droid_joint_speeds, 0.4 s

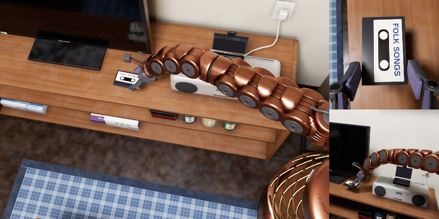R joints -22 30 0 3 15 16 152, 837 380 78, 41 38 -83, 68 -74 0, 63. Torso joints 315. Camera 186 600 1329, 35 -18 -92, -56 -83 -5

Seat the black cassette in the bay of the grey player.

[0.08, -0.24, -0.02, 0.29, 0.20, -0.15, -0.29, 0.40, 0.000]
